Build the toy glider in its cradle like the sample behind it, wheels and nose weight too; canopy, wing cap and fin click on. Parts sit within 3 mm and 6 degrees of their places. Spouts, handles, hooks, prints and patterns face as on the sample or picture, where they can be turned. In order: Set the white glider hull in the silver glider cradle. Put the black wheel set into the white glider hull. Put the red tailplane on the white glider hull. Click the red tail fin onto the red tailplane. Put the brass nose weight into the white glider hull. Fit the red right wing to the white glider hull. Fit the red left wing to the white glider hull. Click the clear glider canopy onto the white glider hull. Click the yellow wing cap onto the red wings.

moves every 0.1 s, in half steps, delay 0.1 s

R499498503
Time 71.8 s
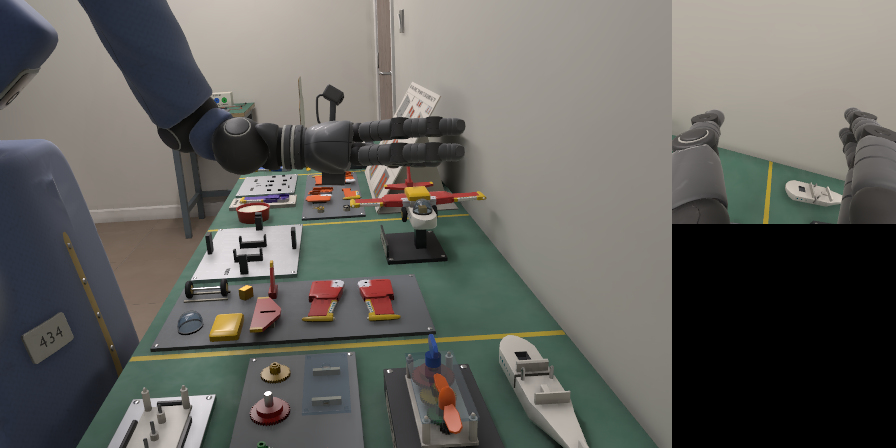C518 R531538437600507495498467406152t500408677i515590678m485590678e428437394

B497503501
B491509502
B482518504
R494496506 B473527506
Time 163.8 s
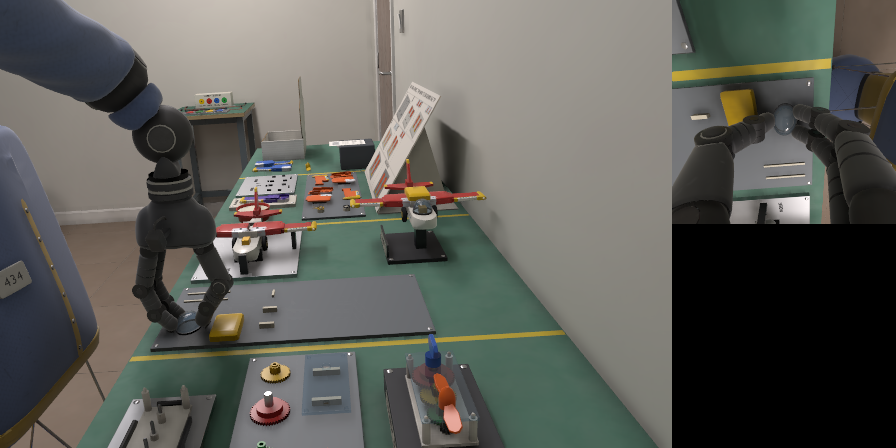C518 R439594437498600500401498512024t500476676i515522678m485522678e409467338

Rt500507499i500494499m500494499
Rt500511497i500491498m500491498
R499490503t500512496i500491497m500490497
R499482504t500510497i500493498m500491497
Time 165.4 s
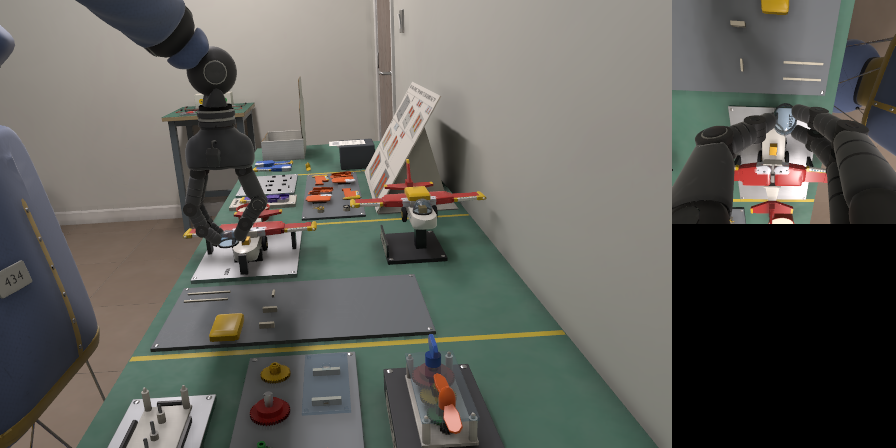C518 R449576482498600499400498499018t500479676i515519678m485520678e419454377

R514510575501494497500
R510516556501496497500
R505518534502498499500
R502516518t500510496i500493498m500491497
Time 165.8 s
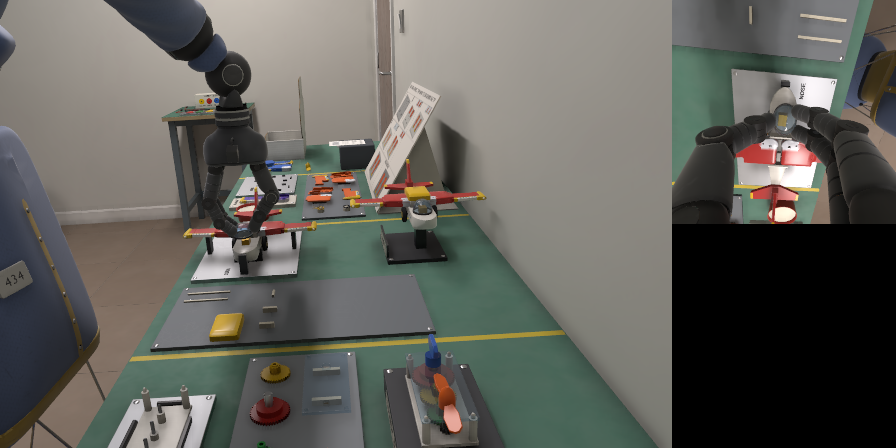C518 R452579497498600499400498495018t500479676i515519678m485520678e425454394

R501508508t500508497i500495498m500492498
R499502503
R498500501
hold
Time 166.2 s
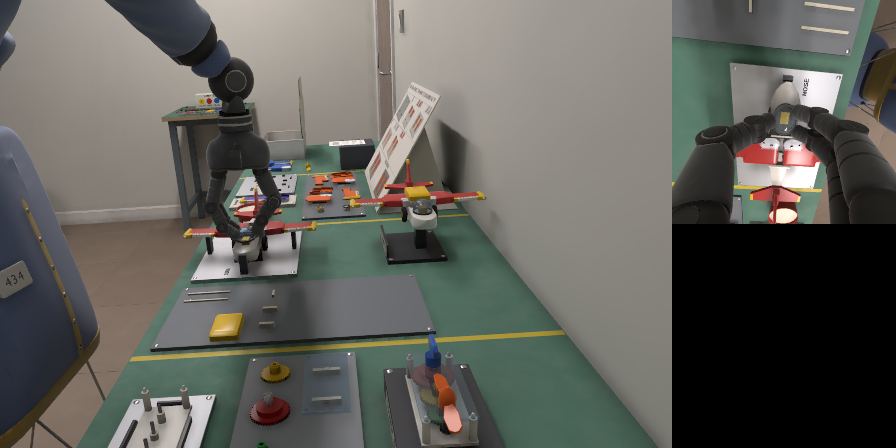C518 R452581498498600500400498495019t500478676i515519678m485520678e428456396

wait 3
R499502503
R499506503
R499506503
R498504501
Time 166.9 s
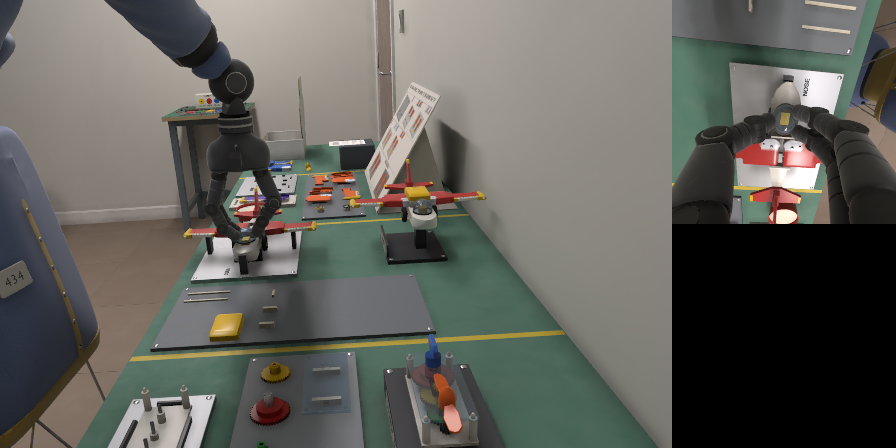C518 R452582498498600500400498495019t500478676i515519678m485520678e429456396

R496502501
hold
hold
hold
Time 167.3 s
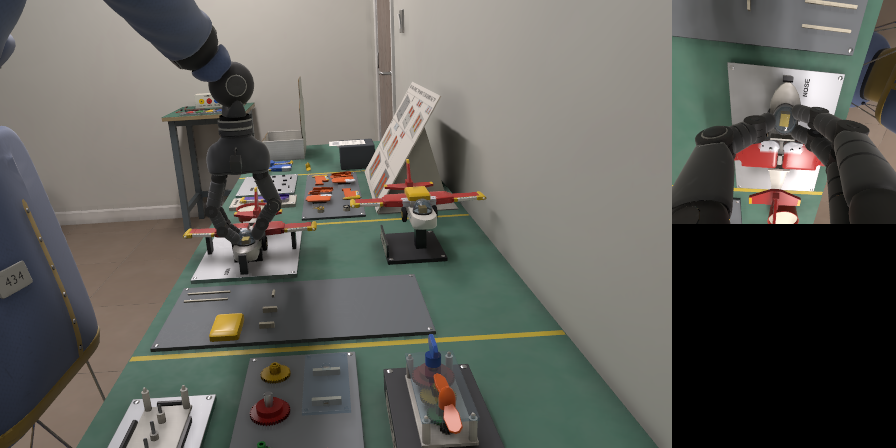C518 R452583498498600500400498495019t500478676i515519678m485520678e429457396

R499506503t500513495i500491497m500488496
R499512503t500520492i500486495m500483493
R499516503t500521491i500484495m500481493
R498522501t500524489i500482493m500479492
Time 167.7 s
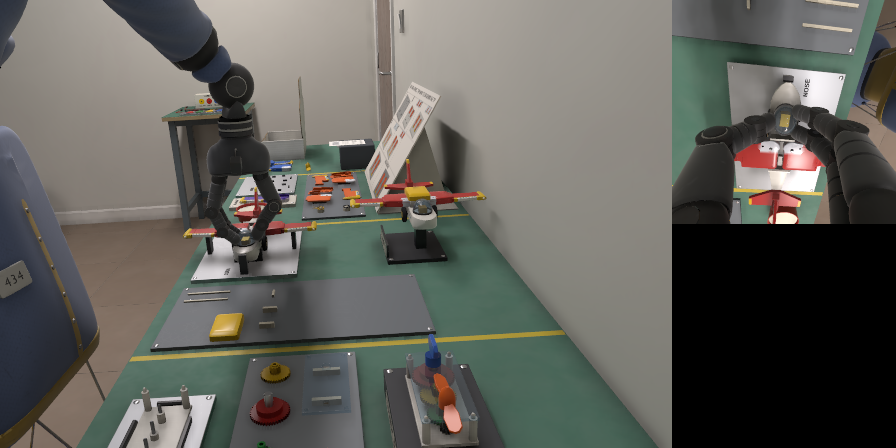C518 R452584498498600500400498495017t500479676i515519678m485520678e430457396

Rt500526488i500479492m500478492
Rt500527487i500478491m500477491
hold
hold
R499514503
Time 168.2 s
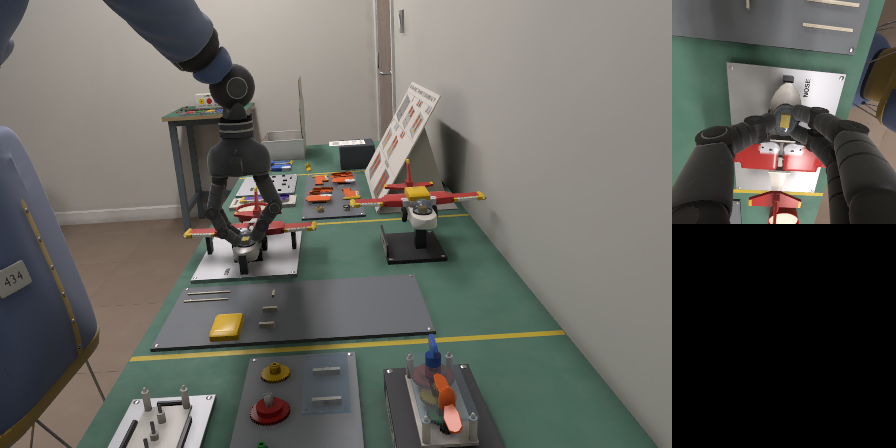C518 R452584498498600500400498495017t500479676i515519677m485520678e430458396

R499508503e499500503
R498502501
R496498501
R496496501
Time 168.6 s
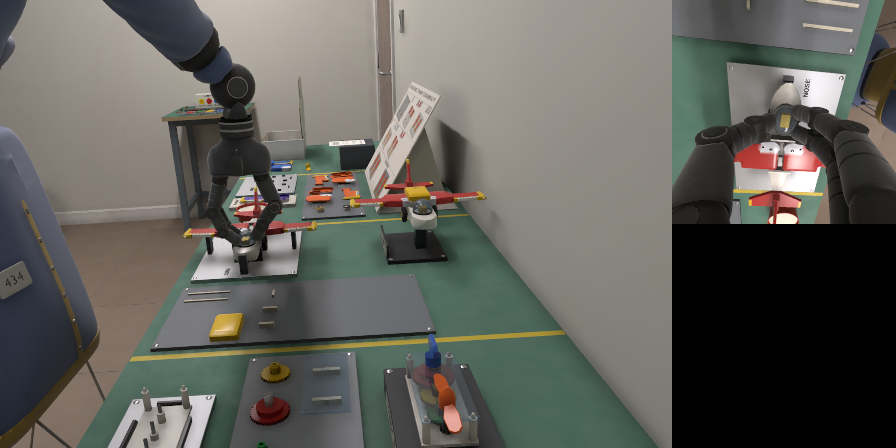C518 R452584498498600500400498495017t500480675i515518678m485520678e429457396

hold
R499498503t500522491i500483494m500481493
Rt500519493i500485495m500483494
Rt500515494i500487495m500487495
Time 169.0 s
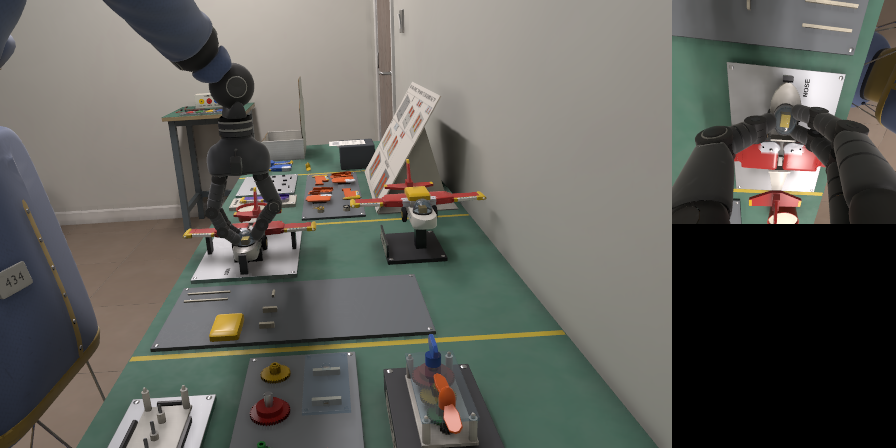C518 R452584498498600500400498495017t500480676i515518678m485520678e429457396

Rt500507499i500497500m500495499
Rt500480508i500520506m500519506
Rt500452508i500555505m500553505
Rt500443502i500559502m500558502
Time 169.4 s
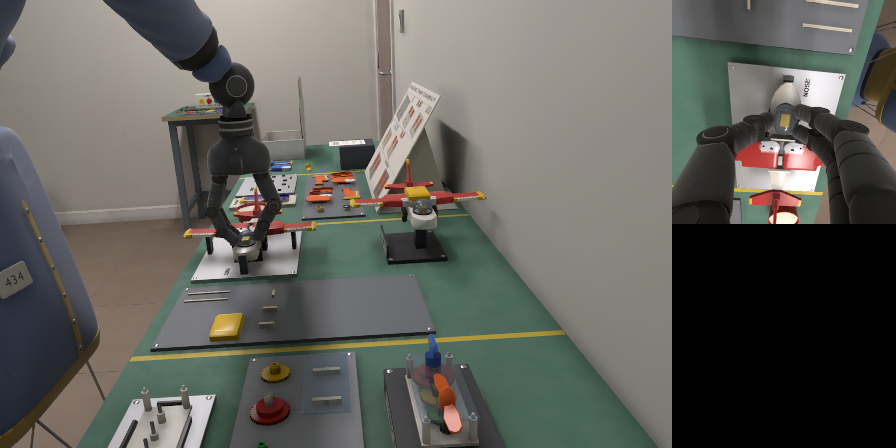C518 R452583498498600500400498495057t500460684i515539684m485539684e429457396

Rt500453495i500542497m500541497
Rt500471492i500526493m500526493
Ri500516495m500515495
hold
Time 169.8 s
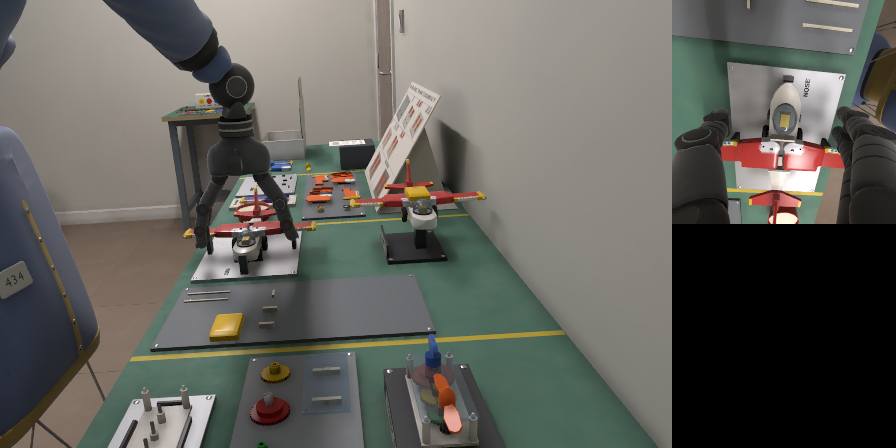C518 R452584498498600500400498495152t500411678i515586679m485586679e429457396

R497498499t500501499i500498499m500499499
R498496482504500492500t500511500i500489500m500489500
R498492461508500487500i500489500m500489500
R498488435510500484500t500511499i500490499m500490499e471496411
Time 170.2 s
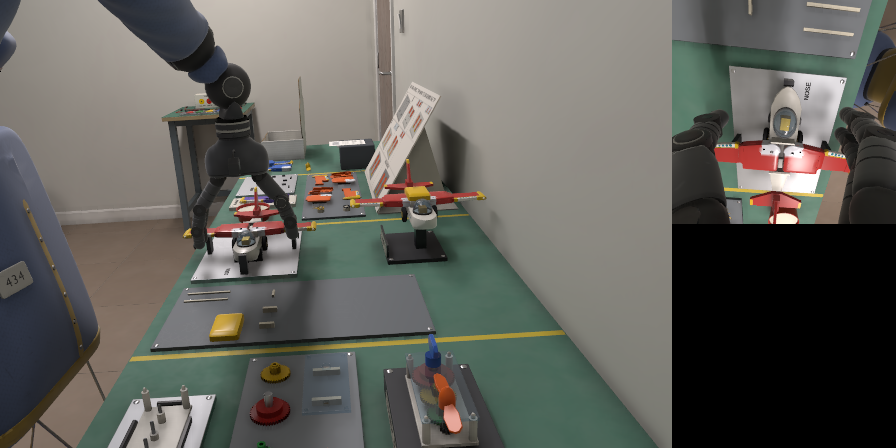C518 R452583495502600502400502495142t500417678i515581679m485581679e428456393

R500488416508500485500t500507499i500490499m500490499e462498399
R500490397504502488500t500506499i500489499m500489499e457504388
R502496384t500506500i500488500m500488500e455512384
R504502377497502503500t500507500i500487500m500487500e461520393
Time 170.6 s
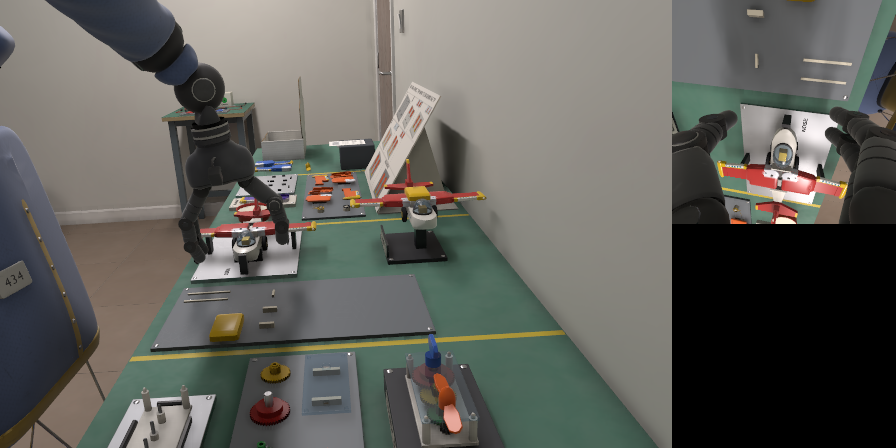C518 R453581472512599507401512496116t500428677i515566678m485566678e417457365

R504508379491502511500t500507500i500487500m500487500e468522409
R503514387490502514500t500508500i500487500m500488500e476524426
R502516398490502514500t500509500i500487499m500488499e481524437
R502516417493502511500t500509500i500488494m500488494e486522452
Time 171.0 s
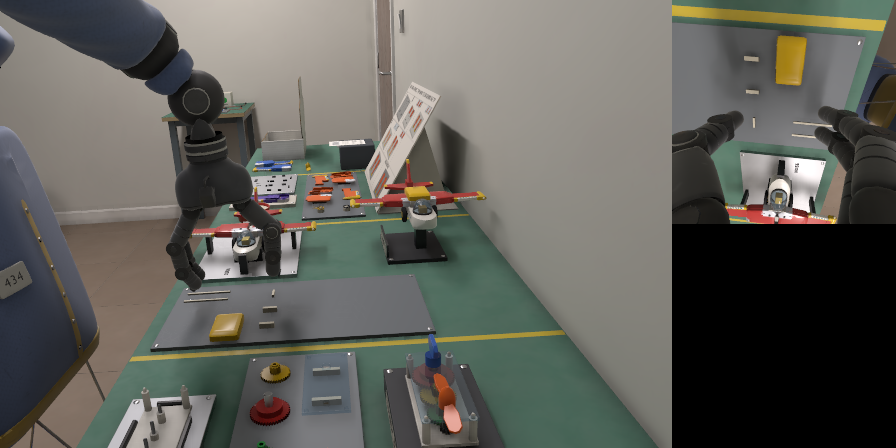C518 R453584450504600503400504497095t500435677i515552678m485553678e412461351

R501514441494502508500t500509500i500488488m500488489e491516467
R501510466t500510500i500489484m500488484
R499504485497500503500t500510500i500496493m500496493
R499500496t500512493i500497494m500497493
